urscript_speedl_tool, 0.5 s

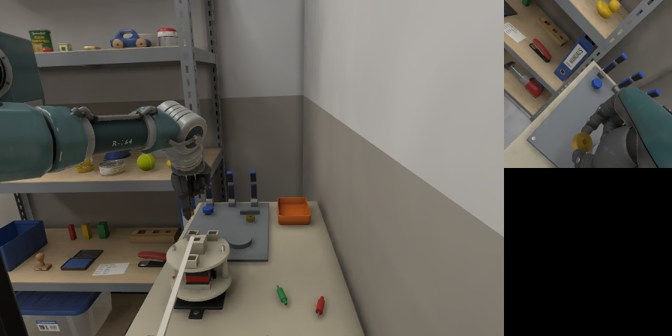R -150 277 604, 2 100 -1, -12 1 99, 10, tips 15 28 124, 16 62 126, 7 43 65, -10 41 57, -21 40 52. Base. Camera 397, -1 30 95, 100 4 0

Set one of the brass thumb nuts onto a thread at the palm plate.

speedl(in_tool([-0.110, -0.201, -0.019, -0.01, 0.00, 0.01]), a=5)
rq_move(255)
set_thumb([0.000, 0.000, 0.000])
set_index([0.000, 0.000, 0.000])
set_middle([0.000, 0.001, -0.003])
set_ring([-0.002, 0.001, -0.003])
set_little([-0.001, 0.001, -0.002])
set_base([0.000, 0.000, 0.000])
